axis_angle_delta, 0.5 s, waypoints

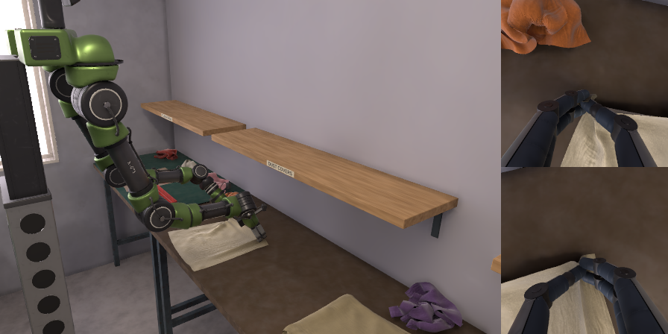R 659 -149 813, 47 -6 -88, -13 -99 0, 0, tips 0 -7 142, 12 2 144, -12 2 145. L 660 109 814, 46 6 -88, 13 -99 0, 0, tips 0 3 144, 12 -1 147, -12 -3 146. Base. Camera -158 -1298 1607, 52 78 -33, 83 -56 0

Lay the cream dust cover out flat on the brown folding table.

right position: 1.2 -0.3 -1.2; rotation: 0.02 0.03 1.00 2.4; thumb: 0.0 1.5 -0.8; index: 0.0 -1.1 -0.6; middle: 0.0 -1.4 -0.8
left position: 1.3 0.3 -1.1; rotation: 0.03 0.02 -1.00 2.1; thumb: 0.0 -2.3 -1.4; index: 0.0 1.9 -1.1; middle: 0.0 1.7 -0.9
base: 0.0 0.0 0.0
